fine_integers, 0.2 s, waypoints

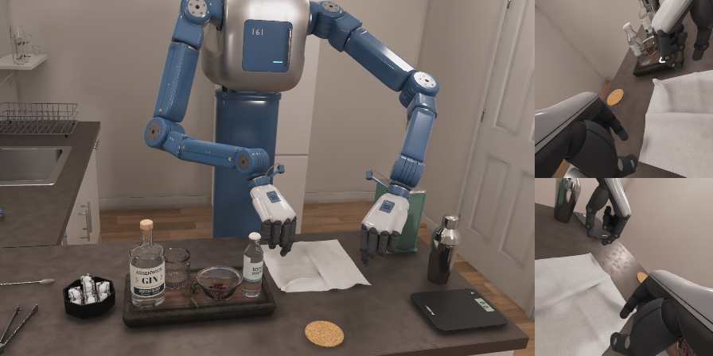R 694 -48 83, 2 1 -100, 91 40 2, 16, tips 21 40 177, 21 93 178, 9 62 106, -14 57 94, -31 55 84. L 808 208 98, 0 0 -100, -66 75 0, 16, tips 21 -40 176, 21 -93 178, 9 -62 105, -14 -57 94, -30 -56 84. Camera 1937 -421 797, -91 24 -35, 23 97 7
69426,-4752,8325,17108,26265,332,1596,2140,4013,17667,2140,9285,17757,929,6192,10560,-1418,5686,9400,-3055,5533,8440,80766,20783,9823,10990,-29393,-39,1600,2136,-4032,17643,2134,-9318,17819,933,-6206,10495,-1431,-5714,9372,-3037,-5575,8408

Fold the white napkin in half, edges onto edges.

64175,-4957,7923,19053,24989,71,1615,2075,4043,17640,2112,9295,17752,919,6191,10571,-1427,5690,9409,-3018,5534,8446,80499,20581,10070,11877,-29031,-28,1564,2140,-4069,17635,2107,-9285,17809,922,-6221,10524,-1434,-5744,9355,-3009,-5523,8338
